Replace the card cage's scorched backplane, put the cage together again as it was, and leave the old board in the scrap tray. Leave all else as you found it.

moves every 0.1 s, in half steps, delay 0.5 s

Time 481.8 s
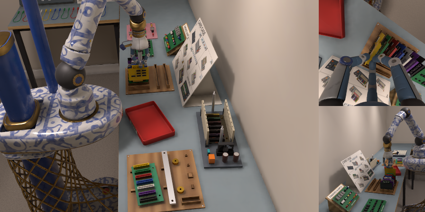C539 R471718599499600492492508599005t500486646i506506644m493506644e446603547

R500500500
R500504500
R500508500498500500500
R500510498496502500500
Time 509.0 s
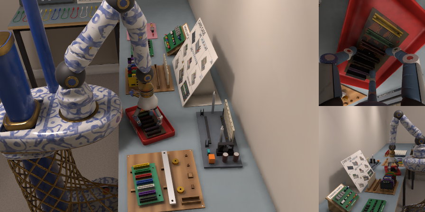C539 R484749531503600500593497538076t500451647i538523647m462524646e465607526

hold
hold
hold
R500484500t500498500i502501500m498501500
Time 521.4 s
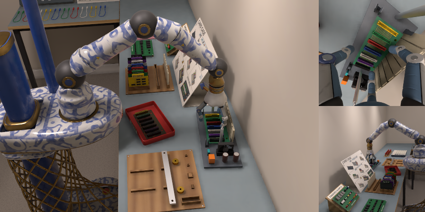C539 R551733517502600500600498500082t500450647i542524646m458524646e483624516

R436482587500498502500t500512500i490494500m510495500
R441482593500498502500t500503500i499499500m501499500
R449484596500498502500t500505498i494497498m505497498
R455486600t500504500i497498500m502498500
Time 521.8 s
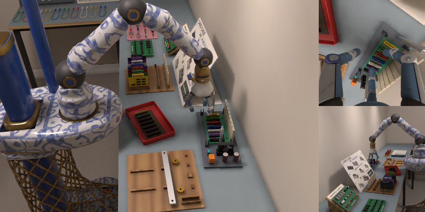C539 R536727529502600500600498501053t500465647i529517646m470517646e473613522

R461488603502498502500m503499501
R466488605t500502501i498499501m502499501
R470488606500498502500t500502499i497499499m502499499
R472490606500496502500t500507498i492495497m508495497
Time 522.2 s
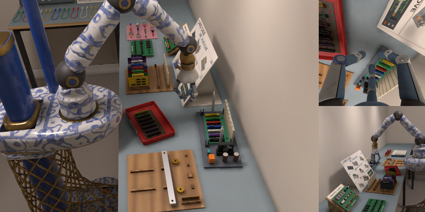C539 R524724548502600500600498503035t500475646i522513646m477513646e465608530

R474492606t500500501i499500500m501499500
R476494606t500498501i502501501
R478494606
R480494609502498500500m499501501
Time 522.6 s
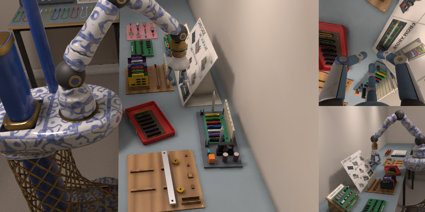C539 R516721570501600500600499504027t500479646i518511646m481511646e461608540

R480496609502496500500
R480500607
R479502603500498500500
R480506587500498500500
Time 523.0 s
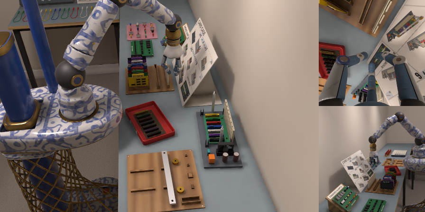C539 R511720593500600500600500505025t500479647i517510646m482510646e459613550

R482512565502498500500
R489520537
R495524514
R500518502
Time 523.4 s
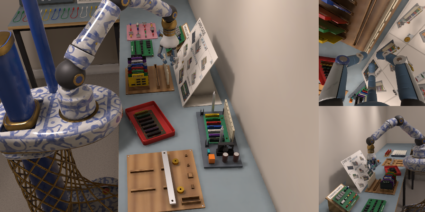C539 R507719615500600499600500507026t500479647i518510646m482511647e458621561

hold
hold
hold
R500516498
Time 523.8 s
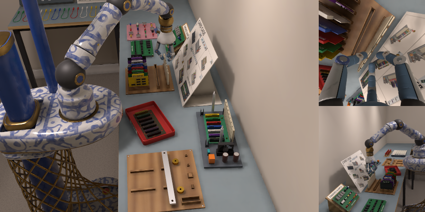C539 R505723624500600500600500508026t500479647i518510646m482511647e458628567

R500530498500498500500t500503500i498499500m502499500
R500536500t500505500i496498500m504497500
R500532500t500505500m504497500
R500520500t500505500i496498500m504497500
Rt500505500i496498500m505498500
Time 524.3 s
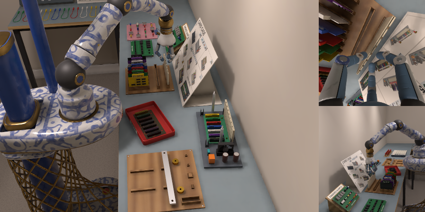C539 R505724624500600500600500508026t500479647i518510646m482511647e459628567

Rt500505500i496498500m505498500
Rt500499500i496497500m501500500
Rt500503499i498498499m503497498
Rt500507496i494496496m507495495
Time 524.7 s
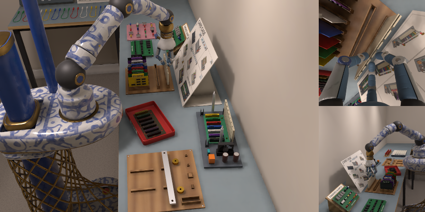C539 R505731624500600500600500509017t500484647i515509646m485508647e460631568

Rt500511495i490494493m511493493
Rt500511494i490493493m511493493
R500494498i493493495m508493495
R500468498i495493496
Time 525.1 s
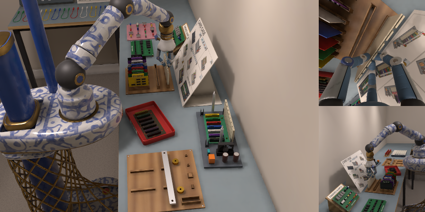C539 R505732624500600500600500509012t500486647i511507647m488508647e460631568

R502438496t500510495m506493496
R508414483m506492496
R513404463498502500500
R524410438
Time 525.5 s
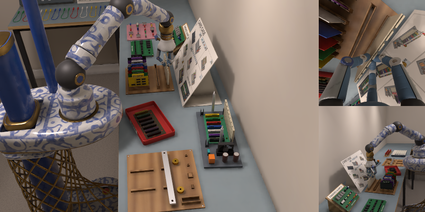C539 R505732624500600500600500509005t500488646i507507644m493506644e460631568

R529426418498502502500
R537440405500502502500
R537450399498502502500i496493497m505492496
R538458395498502502500
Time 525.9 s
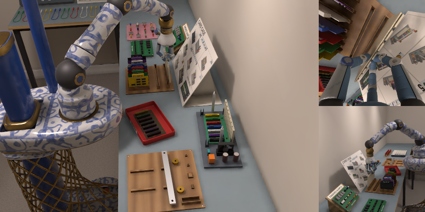C539 R506719622500600500600500509005t500487646i507506644m493506645e457623563

R540464393498502502500
R540470391498504502500
R540476391
R540482391498502502500t500512494m504492496
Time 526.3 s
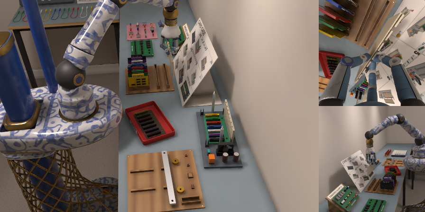C539 R512704605500600500600500507005t500487646i508506644m493506645e457612551

R542484389
R542488389498502502500
R540494391498502502500i497493497
R540500389498502502500e517502469
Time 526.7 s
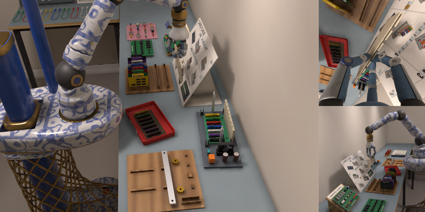C539 R520697582499600499600502505005t500487647i508506644m493506645e457606540

R540504389500502502500
R540510389500504502500m503492497
R540520391
R540532395498502502500
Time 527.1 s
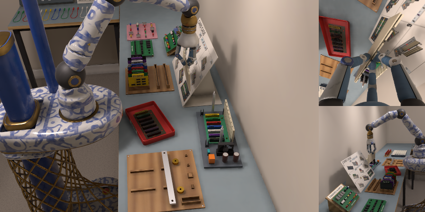C539 R529694559497600499600503504005t500487647i508506644m493506645e460604531

R537546403
R529564424498502500500i498493498m503491497
R519576449498502500500
R508568475
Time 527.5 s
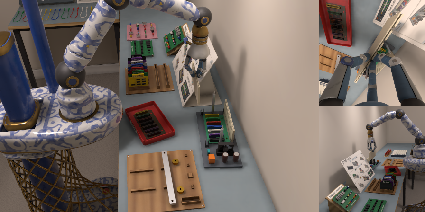C539 R537696536496600499600504502005t500487647i508506644m493506645e465606524

R501552492t500511495i492495495m508494494
R498526500
R498508502
hold
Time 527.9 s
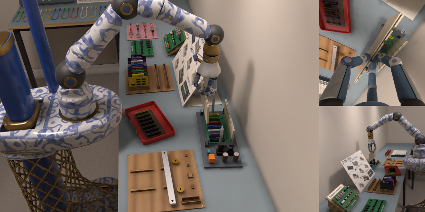C539 R544707518495600498600505501005t500487647i508506645m493505645e474613518

hold
hold
R500504500
R500508500500502502500
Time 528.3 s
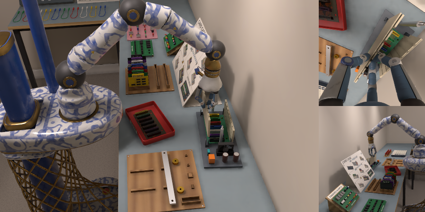C539 R544717516495600497600505501004t500487647i507506644m494506645e476616518

R500510500
R500510500
R500510500502500502500
R498510500
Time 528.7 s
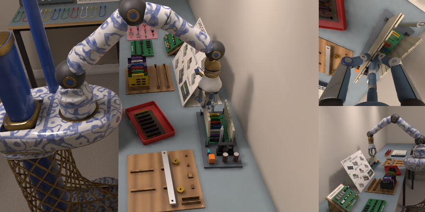C539 R544717516495600497600505501004t500487647i507506644m494506644e476616518

R500510500
R500510502500500502500
R500510502
R500512500
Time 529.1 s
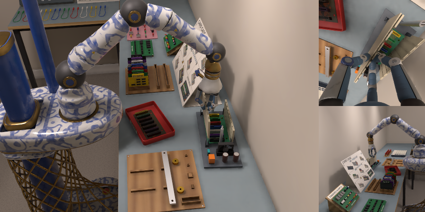C539 R544719516494600497600506500004t500487647i507506644m494506644e478617518

R500510500500502500500
R498510500
R500510500
R500512500
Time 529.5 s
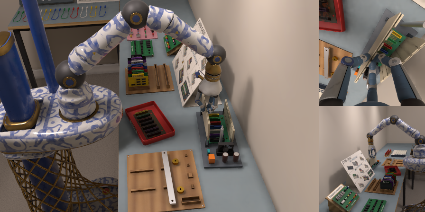C539 R544722516492600498600508500004t500487647i507506644m494506644e479619518

R500510500
R500510500
R500510500
R500510500
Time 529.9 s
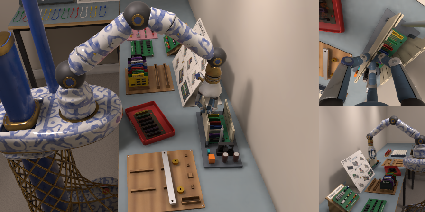C539 R544724516492600498600508499004t500487647i507506644m494506644e480620518

R500510500
R500506504
R499502508
R499502506
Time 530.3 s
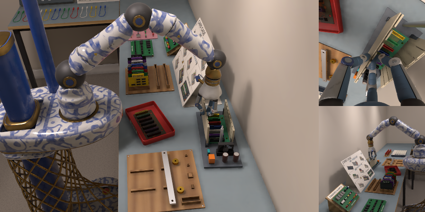C539 R544727516492600498600508499004t500487647i507506644m494506644e481621518

R500506500
R500508496502500500500
R499508494506500501500
R499504494
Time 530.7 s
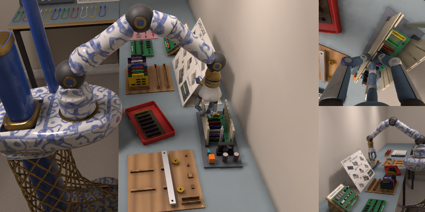C539 R544729517492600498600508499004t500487647i507506644m494506644e481622519

hold
hold
Rt500509495i494495496m507494496
Rt500504498i497498498m503497498
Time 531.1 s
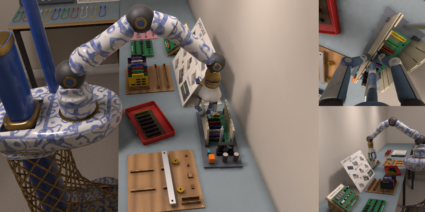C539 R544730517492600499600508499004t500487647i507506644m494506644e482623518

Rt500499500i501500500m499500500
hold
R500498500t500499500i501501500m499501500
Rt500498500i502501500m498501500
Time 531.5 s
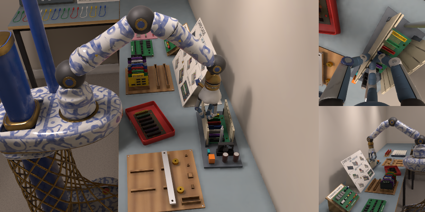C539 R544730516491600500600509499006t500486647i507507644m493506645e482623517

Rt500497500i504502500m497502500
Ri503501500
Rm497501501
R500486500t500499499i503500501m496500501
R500464500t500500499i504500501m496500501
R493454507500492500500i503501502
R480458520502476498500i502501501m498501501
R469466535504466498500
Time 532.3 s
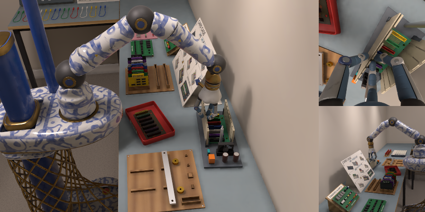C539 R544730516491600500600509499014t500482647i511508644m490509645e482623517

R456472548502462498500
R447480557502462498500m499500500
R442482565502462498500
R438484569502462500500
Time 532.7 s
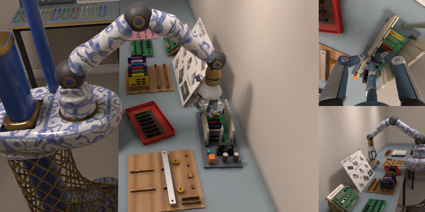C539 R543723517492600500600508504018t500482646i514509646m486509646e478618517

R435486572502462500500i501500500
R433490574502462500500
R431490576504462500500
R431492576504462498500
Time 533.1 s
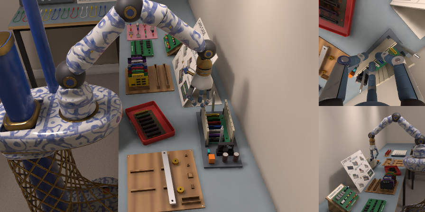C539 R534718528494600500595506530019t500482646i515509646m485509646e470609520

R431492576502462498500
R431494578502462500500
R431496578502462500500
R431498576502462498500
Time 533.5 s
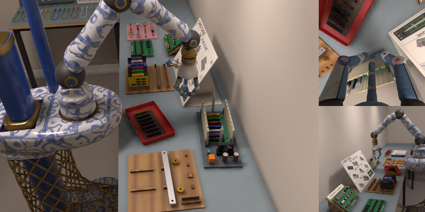C539 R520716543495600500583504555020t500482646i515509646m485509646e461603524

R429498576502462498500
R431500576502462500500
R433502574502462500500
R435504572502462498500
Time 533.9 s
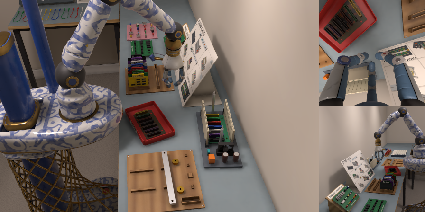C539 R506715559496600500565503576020t500482646i516509646m485509646e454600528

R435504570500462498500
R438508567500462498500
R444512563502462500500
R451516554502462500500
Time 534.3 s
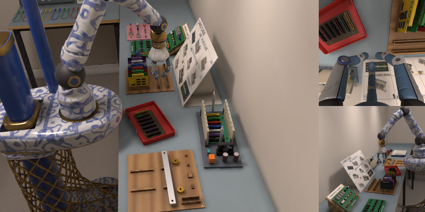C539 R491715575497600500541501591020t500482646i516509646m485509646e449599533

R462522543502462498500
R475524528500470498500
R489522511
R496516502
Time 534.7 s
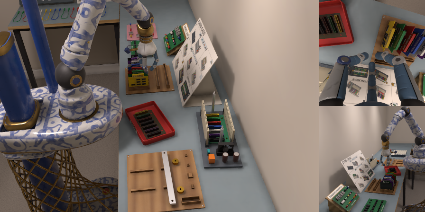C539 R478716590499600499515501599020t500482646i516509646m485509646e447600539

R500508498502500500500
hold
hold
R500498500
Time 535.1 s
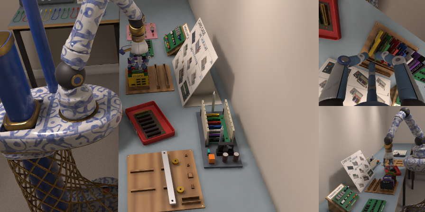C539 R471721598500600499491501600020t500482646i516509646m485509646e448603544

hold
hold
R500498500
hold
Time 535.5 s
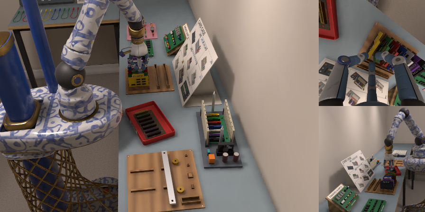C539 R471722598500600500491500600020t500482646i516509646m485509646e449603544

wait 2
R500506500
R500512500
R500518500
R500522500t500502500i498499500m502499500
R500524500t500504500i497498500m504498500
R500524500t500504500i497498500
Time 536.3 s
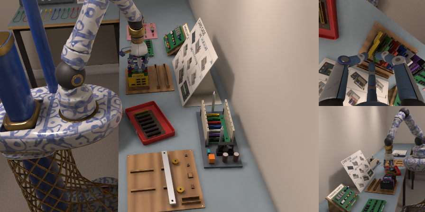C539 R471722598500600500491500600020t500482646i516509646m485509646e449603544

R500514500t500504500i496498500m504497500
R500504500t500499500i496498500m503498500
Rt500501500i500499500m501499500
Rt500505498i497497498m505497497
